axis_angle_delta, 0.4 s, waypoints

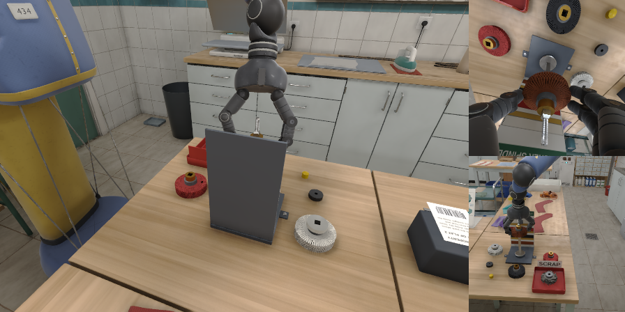R 899 -260 192, 4 -37 -93, 99 13 -1, 82, tips 0 -54 176, 15 50 178, -15 51 178. Camera 951 -727 460, -18 82 -54, 98 22 1

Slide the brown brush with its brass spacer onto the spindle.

position: 0.0 0.0 -8.1; rotation: -0.14 -0.28 0.95 0.9; gripper: 6.7; thumb: 0.0 1.5 -0.2; index: 0.0 -1.1 -0.1; middle: 0.0 -1.3 -0.1
